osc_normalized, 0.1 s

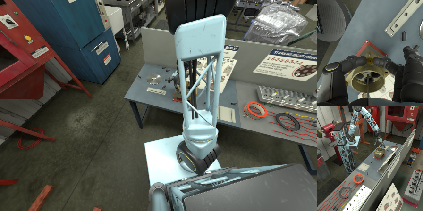R 558 -88 957, 5 1 -100, 99 9 5, 14, tips 0 -21 157, 30 99 175, 0 16 160, -30 98 175. Base. Camera 9 188 1614, 54 -12 -83, -22 -98 0

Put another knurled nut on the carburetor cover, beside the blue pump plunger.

[0.003, -0.003, -0.012, 0.000, 0.000, 0.000, 1.00, 0.000, 0.000, 0.000, 0.000, 0.000, 0.000, 0.000, 0.000, 0.000, 0.000, 0.000, 0.000, 0.000, 0.000, 0.000]
